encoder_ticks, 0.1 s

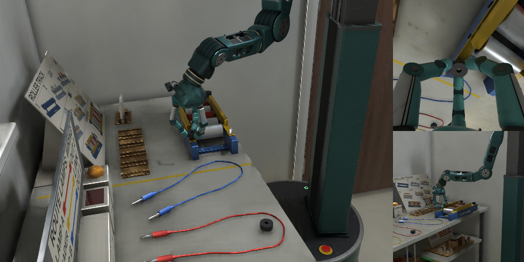R joints -47 8 84 -22 -58 -144, 383 275 76, 0 0 -100, -95 -30 0, 25, tips 0 -20 152, 19 11 151, -18 11 152. Torso joints 749. Base. Camera 277 1278 603, 8 -88 -46, -100 -7 -5
1511,2142,3007,1797,1384,405,25,0,-20,152,19,11,151,-18,11,152,749,0,0,2048

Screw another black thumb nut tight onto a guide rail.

1478,2173,2963,1672,1277,658,9,0,-7,146,1,1,142,1,0,142,749,0,0,2048
